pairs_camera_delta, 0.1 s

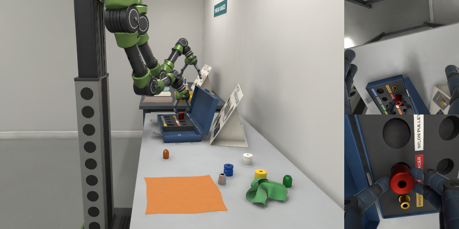R 59 -10 1937, -6 97 23, -99 -3 -13, 26, tips 0 -23 145, 12 20 146, -12 20 146. L 132 -272 2192, -1 97 24, 96 8 -25, 126, tips 0 75 145, 12 -74 147, -12 -74 147. Base. Camera 1351, 1 -97 -24

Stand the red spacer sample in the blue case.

R: position x=+0 y=+2 z=+0 grip=-15 thumb thumb_x=+0 thumb_y=+13 thumb_z=-4 index index_x=+0 index_y=-13 index_z=-5 middle middle_x=+0 middle_y=-8 middle_z=-3 | L: position x=+0 y=+0 z=+0 rotation rx=+0.1 ry=+0.0 rz=-0.1 | base forward=+0 left=+0 turn_left=+0.0
